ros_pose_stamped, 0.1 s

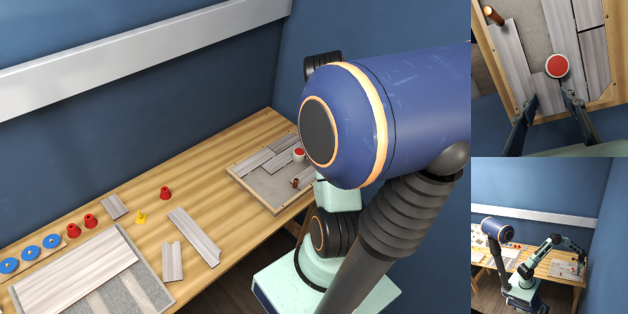R 434 -398 50, 0 0 -100, 99 12 0, 56. Base. Camera -151 418 975, 56 -41 -72, -56 -83 4
pose: {position: {x: 0.4339, y: -0.3982, z: 0.0499}, orientation: {x: 0.662, y: 0.749, z: 0.002, w: 0.001}}
gripper: {position: 0.0558}
base: {forward: 0.0000, left: 0.0000, turn_left: 0.000}

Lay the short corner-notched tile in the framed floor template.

pose: {position: {x: 0.4359, y: -0.3960, z: 0.0475}, orientation: {x: 0.662, y: 0.750, z: 0.002, w: 0.001}}
gripper: {position: 0.0462}
